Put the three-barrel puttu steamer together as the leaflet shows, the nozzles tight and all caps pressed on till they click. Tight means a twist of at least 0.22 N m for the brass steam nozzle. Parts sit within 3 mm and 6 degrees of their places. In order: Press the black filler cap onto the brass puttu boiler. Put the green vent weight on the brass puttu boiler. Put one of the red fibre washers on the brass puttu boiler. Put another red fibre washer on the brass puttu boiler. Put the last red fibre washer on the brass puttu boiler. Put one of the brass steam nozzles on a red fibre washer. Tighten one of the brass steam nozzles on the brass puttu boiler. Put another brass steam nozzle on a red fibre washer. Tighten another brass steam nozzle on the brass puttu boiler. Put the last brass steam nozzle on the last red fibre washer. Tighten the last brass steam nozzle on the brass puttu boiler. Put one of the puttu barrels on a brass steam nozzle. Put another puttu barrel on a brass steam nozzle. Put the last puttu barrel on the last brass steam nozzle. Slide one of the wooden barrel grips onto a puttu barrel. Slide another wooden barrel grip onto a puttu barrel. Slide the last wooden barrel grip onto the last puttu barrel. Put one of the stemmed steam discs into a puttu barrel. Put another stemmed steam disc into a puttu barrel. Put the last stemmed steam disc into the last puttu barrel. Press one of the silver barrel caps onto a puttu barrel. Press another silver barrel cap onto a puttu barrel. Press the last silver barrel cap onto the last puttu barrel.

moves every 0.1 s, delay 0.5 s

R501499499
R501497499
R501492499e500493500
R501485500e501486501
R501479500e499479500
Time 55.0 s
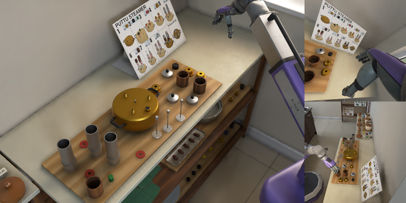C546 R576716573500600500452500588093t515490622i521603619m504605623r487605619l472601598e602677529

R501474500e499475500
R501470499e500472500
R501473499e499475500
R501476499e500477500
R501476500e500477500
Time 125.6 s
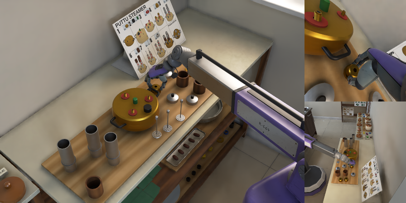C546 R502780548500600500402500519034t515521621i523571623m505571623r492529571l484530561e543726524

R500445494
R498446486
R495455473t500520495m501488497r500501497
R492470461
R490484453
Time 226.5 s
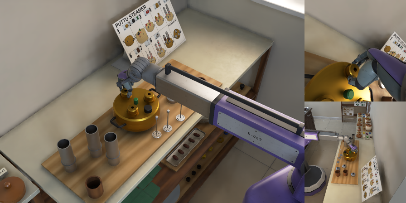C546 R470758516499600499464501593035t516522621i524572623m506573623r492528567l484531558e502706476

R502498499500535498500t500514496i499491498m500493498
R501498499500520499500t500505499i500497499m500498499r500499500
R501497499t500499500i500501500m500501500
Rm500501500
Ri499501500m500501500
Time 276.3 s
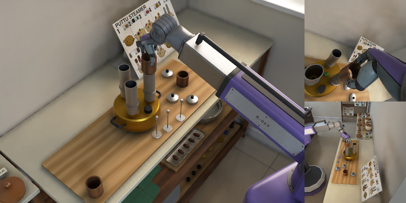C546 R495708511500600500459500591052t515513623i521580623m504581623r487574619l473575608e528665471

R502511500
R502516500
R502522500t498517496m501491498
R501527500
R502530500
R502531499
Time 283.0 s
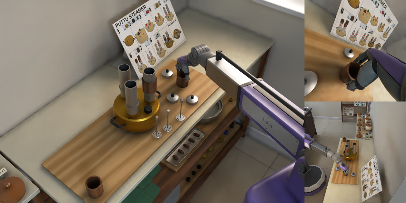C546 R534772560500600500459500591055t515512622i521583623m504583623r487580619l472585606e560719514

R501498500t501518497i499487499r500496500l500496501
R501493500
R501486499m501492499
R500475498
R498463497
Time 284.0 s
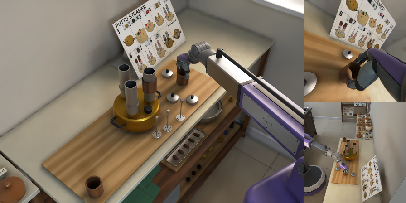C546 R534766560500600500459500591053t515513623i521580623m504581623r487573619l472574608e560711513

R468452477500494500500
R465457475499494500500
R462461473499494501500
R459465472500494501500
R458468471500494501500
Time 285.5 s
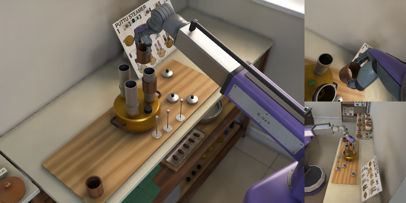C546 R486709527500600500440500580053t515513622i521580623m504581623r487573619l472574608e521664488

R494507495
R499506498
R501504499t499517496
hold
hold
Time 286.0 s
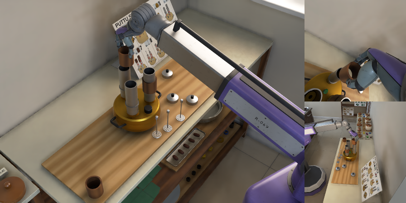C546 R472705517500600500438500578053t515513622i521580623m504581623r487573619l472574608e511661482

Rr501497500
hold
hold
R502500500r500499500
R501503500499500499500
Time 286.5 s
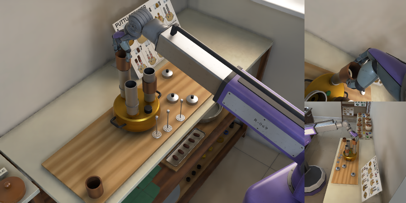C546 R470708516500600500437500578053t515513622i521580623m504581623r487573619l472574608e509664481

R501505500
R501507500500500499500
R502510499
R502515499
R502522499
R501528500
R501530500
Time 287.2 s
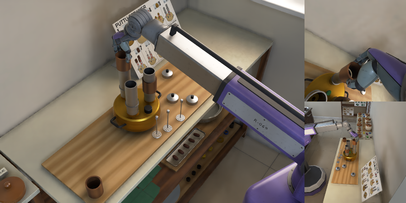C546 R470710516501600499437501578053t515513622i521580623m504581623r487573620l472574608e509665481

R501531500
R502529499
R502528499
R502521499
R502514500
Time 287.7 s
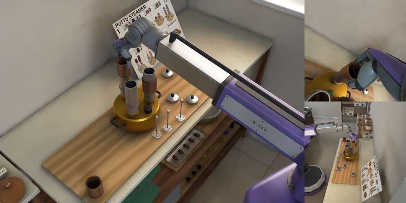C546 R470719516502600500437501578053t515513622i521580623m504581623r487573620l472574608e509673481

R502506500
hold
hold
Rt500513497i500490499m501494499r500500499
R501498500t500504500i500497500m500498500r500500499
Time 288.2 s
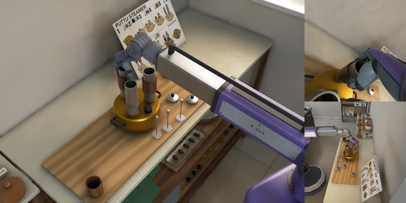C546 R470734516502600500437501578053t515513622i521580623m504581623r487573620l472574608e509686481

Rt500499500i499500500m500501500r500500501
Ri499500500r500500501l500501500
Rt500499500i500501500m500501500r500501500l500502500
Rm500501500r500502500
Rt500497500i500503500m500503500r500504500l500504499
Rt500493499i500506500m500506500r500508500l500508498
Rt500492499i500508499m500508499r500513499l500514496
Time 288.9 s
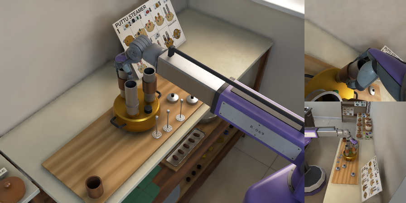C546 R470735516502600500437501578056t515512623i521582623m504583623r487573620l472574608e509687481

Rt500495499m500505499r500514499
Rt500499500l500507498
R502495499l500503499
R502489499
R501478499
R501466500m501500501
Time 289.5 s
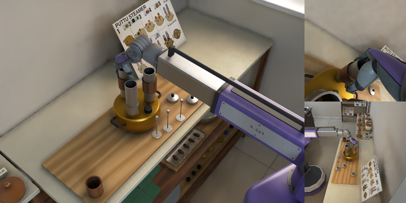C546 R470735516502600500437501578071t515504622i521590623m503590623r487585620l472587605e509687481

R499459491
R496460478
R492473462
R490491450
R488506443
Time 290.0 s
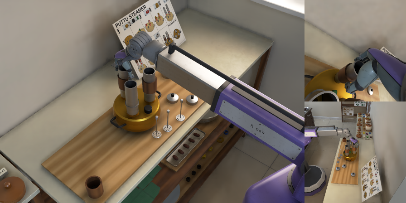C546 R470730516502600500437501578072t515504622i521591622m503591622r487592619l472591603e509683481

R488513443
R487517443
R488519444
R488520443499500501500
R488521444
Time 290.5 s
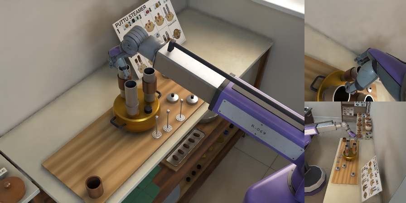C546 R466718497501600500437501578072t515504622i521591622m504591623r487592619l472591603e506673464

R487523444
R487523445
R488523446
R488524446
R488525447500500501500
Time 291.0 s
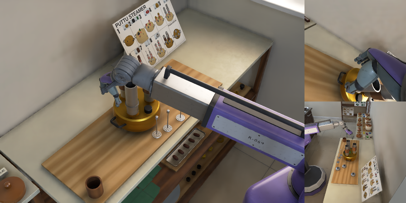C546 R460727472501600500437501578072t515504622i521591622m504591623r487592619l472591603e503679445

R488526447
R489527448
R489528451
R491528457
R492527463
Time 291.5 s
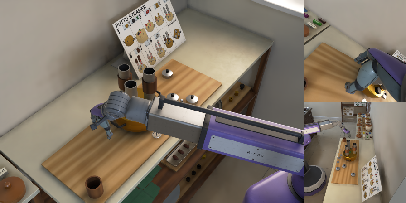C546 R454739445501600500437500578072t515504622i521591622m504591623r487592619l472591603e499689422

R494527470
R495525477
R497521485
R499517492
R500512497
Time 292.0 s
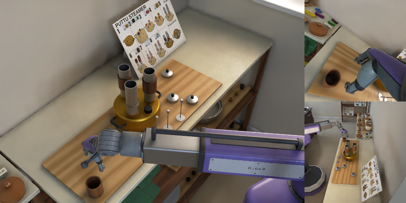C546 R448755420500600500437500578072t515504622i521591622m504591623r487592619l472591603e494704398

R501508500
R501504500
hold
hold
hold
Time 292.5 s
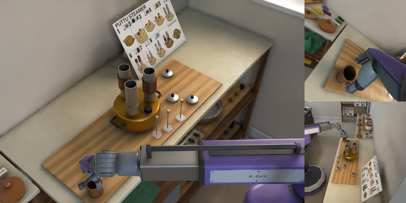C546 R446765412500600500437500578072t515504622i521591622m504591623r487592619l472591603e492712392

hold
R501504501
R501510501
R501513501
R501513500t500502500i500498500m500499500r500497500l500499501
R501509500t500505500i500495501m500495500r500494500l500496502
Rt500508500i500492501m500492500r500491500l500493502
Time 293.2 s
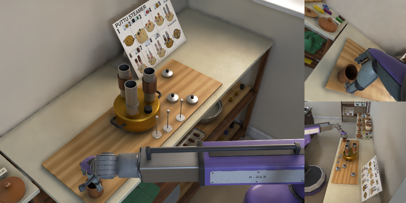C546 R446767412500600500437500578072t515504622i521591622m504591623r487592619l472591603e492714392

Rt500510500i500493500m500490499r500490500l501491503
R501499501t500509500i500493500m500495500r500495500l501492502
Rt500503500i500498500m500495500r500495500l500499500
Rt500501500i500500501m500498500r500498500l500499500
Rt500508499i500496500m500496499
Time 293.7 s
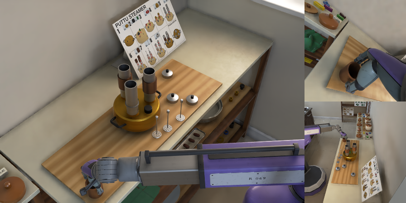C546 R446772412500600500437500578063t515508622i521586623m504587623r487586619l472587605e492718392

Rt501515498i500493500m500495499
hold
Rt501518497i499490500m500491499r500498500l500497501
R500498500r500496500l500496501
R501494500
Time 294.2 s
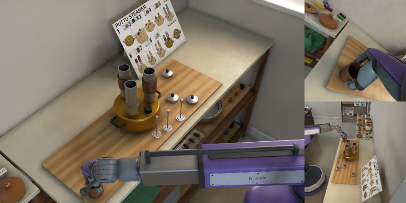C546 R446772413500600500437500578056t515511622i521583623m504582623r487579619l472582606e492718392

R501488500
R502478501
R502467503
R504456507
R506450513
R510448521
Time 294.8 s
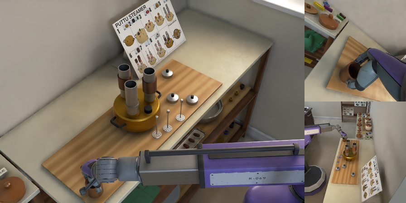C546 R446771412500600500437500578053t515513622i521582623m504582623r487575619l472577607e492718392

R513452529
R516458537
R519464542
R520468546t500517496i500490499
R521470547
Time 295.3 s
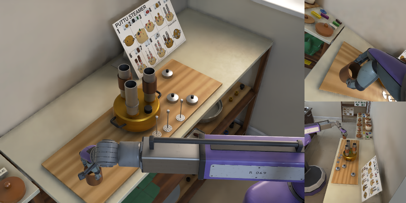C546 R448750417500600500437500578053t515513622i521582623m504582623r487575619l472577607e494700396

R521470548
R522470547
R521470547
R521471546
R521470547
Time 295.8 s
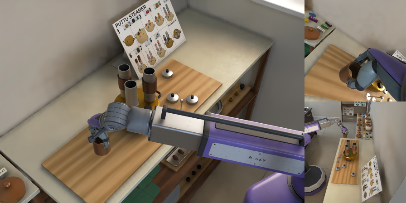C546 R456732438500600499437500578053t515514622i521582623m504582623r487575619l472577607e502685413

R521470547t499516497i500489500m500490498
R520471545
R519472543
R519476540
R518479538
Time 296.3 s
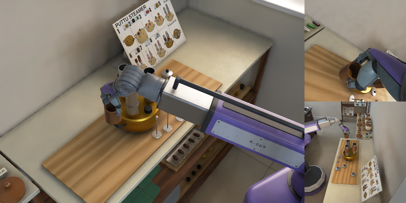C546 R465719459500600499437500578053t515514622i521582623m504582623r487575619l472577607e508675429

R516486533
R513494528
R509502520
R506508511
R503510504
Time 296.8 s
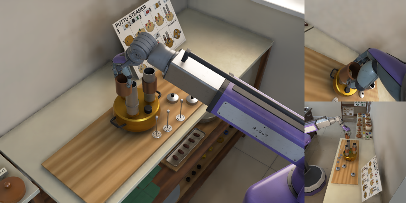C546 R475705482500600499437500578053t514514622i521582623m504582623r487575619l472577607e516662451

R502508501
hold
hold
hold
hold
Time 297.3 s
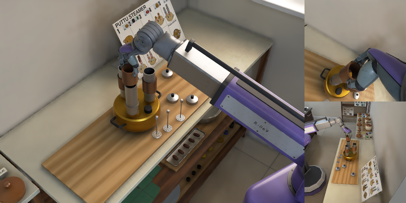C546 R478707491500600500437500578053t514514622i521582623m504582623r487575619l472577607e519663458

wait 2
R501500499501500499500
R501502499501500498500
R500504499
R501505499500500499500
R501506499
R501508499
R501514500
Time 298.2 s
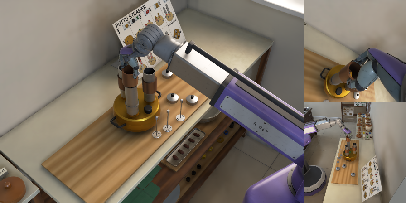C546 R478708491500600500437500578053t514514622i521582623m504582623r487575619l472577607e519664458

R502521500
R502526500
R502526500
R501527500
R501527500
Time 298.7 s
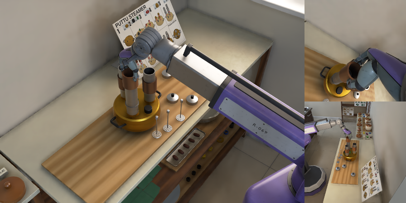C546 R478711491502600501437501578053t514514622i521582623m504582623r487575619l472577607e518667458

R501527499t501517496i499490499m501490498
R502525499
R502518499
R502512500
R501505500
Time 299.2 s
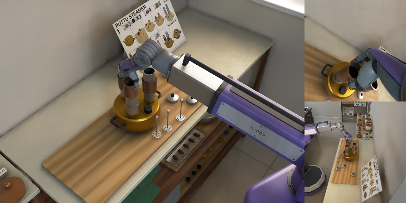C546 R478724491502600501437501578053t514514622i521582623m504582623r487575619l472577607e518677458

hold
hold
R501499500t500508499i500495500m500495499
Rt500499500i500499500m500499500
Ri500501500m500501500r500501500l500501500
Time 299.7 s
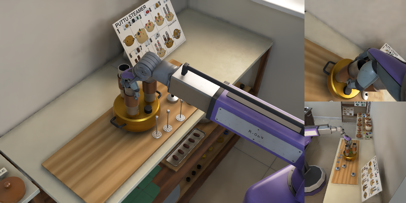C546 R478735491502600501437501578053t515514622i521582623m504582623r487575619l472577607e518687457

hold
Rt500499500i500501500m500501500r500502500l500502500
Ri500501500m500501500r500502500l500502500
Rt500495500i500505500m500505500r500506500l500505499
Rt500492499i500507500m500508500r500512500l500509498
Rr500513500l501509497
Rm500503500l500509497
R501497500t500499500
R501493500
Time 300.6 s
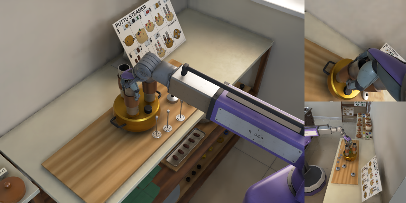C546 R478735491502600501437501578058t515511622i521584623m504585623r487577619l472579607e518687457

R501487500
R502478499
R502472499
R502469500
R501471500
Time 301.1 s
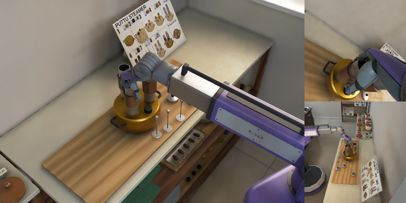C546 R478735491502600501437501578073t515504622i521591622m504592623r487591619l472591603e518687457

R501478500
R501487500
R501493500
hold
hold
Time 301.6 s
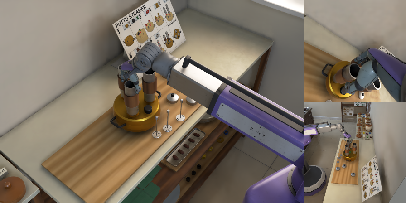C546 R478723491502600501437501578073t515504622i521591622m504592623r487591619l472592603e518678457

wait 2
Rt500498501i501503500m500501500r500497500l500499500
Rt500493501i501507498m501505500r500482498l501489503
Rt500489500i502511497m502510500r502456484l503470501
Rt500489499i502510497m502512499r503449468l507452485
Rr503462463l508454468
Rm500504500l506474471
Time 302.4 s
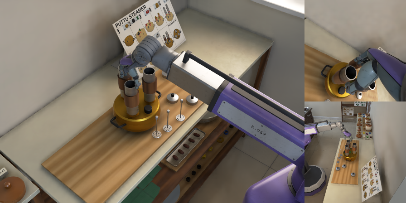C546 R478719491502600501437501578073t515503622i521591622m504592623r487591619l472592603e518673458

Rr501497493l503490480
Rr500499497
R502498500t500504500i500497501m500496500r500499497l502499495
R504494499t500508500i500494502m500493500
R509492496t500511501i500492503m500490500l501500499
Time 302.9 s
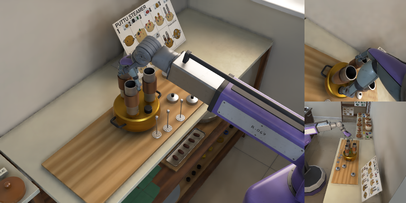C546 R478719491502600501437501578093t515491622i523603619m506604623r490537591l478542592e518673458

R519495491500502500500t500511500i500491502m500490500
R531501486500505500500t500511500i500490502m500489500
R541509482500508501500t500510500i500490502m500489500
R543517481500510501500t500509500i500491501m500489500
R539528483499511501500t500507500i500491500m500489500
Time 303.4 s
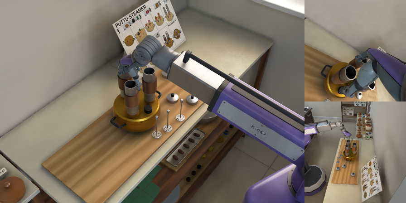C546 R478718491502600501437501578092t515494622i524601620m506601623r491532579l482532571e518673458

R531537486499511500500t500506500i500490500m500489500
R522541491500510500500t500505500i500491500m500489500
R514542494500508500500t500506500i500490500m500489500
R509539496500505500500t500506500i500490500m500494500
R506535498500503500500t500507500m500494500
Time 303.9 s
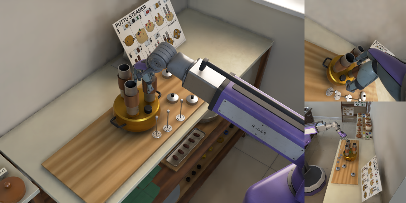C546 R493720485501600501445500583060t515510622i524586623m506584623r491531578l482532570e531676449

R504529499t500507500i500493500
R502523499t500509500i500496500
R501517500t500505500
R501512500t500505500
R502507500
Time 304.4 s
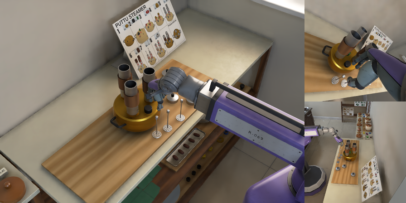C546 R503742480500600500458500591033t515520622i524569623m506568623r491531578l482532570e539695442

R502503500
hold
hold
hold
hold
